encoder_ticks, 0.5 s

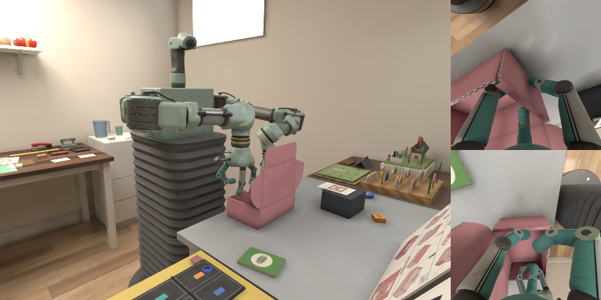R joints 93 26 -95 102 -120 104 75, 478 -85 914, -1 -1 -100, -86 52 1, 51, tips 0 0 146, 17 10 108, -60 55 137. L joints 80 35 -95 117 -148 101 146, 474 136 832, 24 1 -97, -4 100 0, 11, tips 0 14 145, 5 -11 145, -10 -11 143. Torso joints 333. Base. Camera 1033 -679 1236, -70 67 -22, 69 72 1
3107,2340,966,3213,679,3231,2901,51,0,0,146,17,10,108,-60,55,137,2954,2448,969,3384,365,3195,3705,11,0,14,145,5,-11,145,-10,-11,143,333,0,0,2048

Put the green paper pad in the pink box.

3101,2457,1029,3311,646,3319,3297,51,0,0,146,16,10,108,-60,56,137,3001,2449,989,3403,402,3233,3699,33,0,25,147,22,-13,147,-21,-13,146,335,0,0,2048
